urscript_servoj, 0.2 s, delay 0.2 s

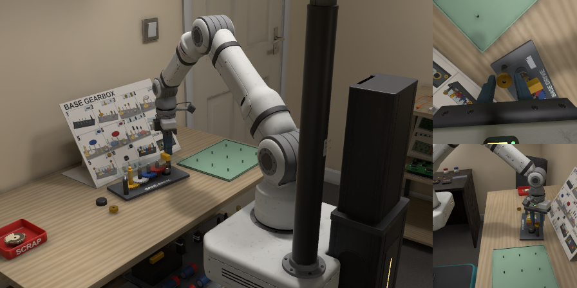R joints 20 49 82 0 49 105, 651 -215 846, 0 0 -100, -81 58 0, 34. Torso joints 480. Base. Camera -466 941 1511, 57 -73 -37, -79 -61 0
servoj([0.3486, 0.8523, 1.4380, 0.0006, 0.8535, 1.8400])
rq_move(175)
set_torso([0.480])
set_base([0.000, 0.000, 0.0000])

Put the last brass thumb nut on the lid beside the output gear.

servoj([0.3490, 0.8314, 1.4306, 0.0005, 0.8821, 1.8418])
set_base([0.000, 0.000, 0.0001])
